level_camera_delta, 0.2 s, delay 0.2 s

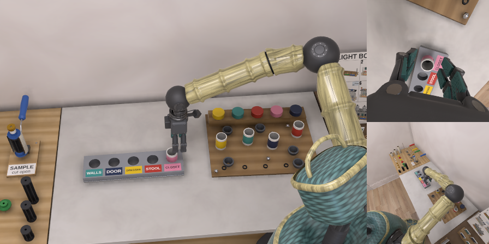R -23 1429 1168, -1 100 1, 9 1 -100, 60. Base. Camera 1551, 0 75 66, 100 0 0

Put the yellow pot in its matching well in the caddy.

R592498536500500500500 B500500500
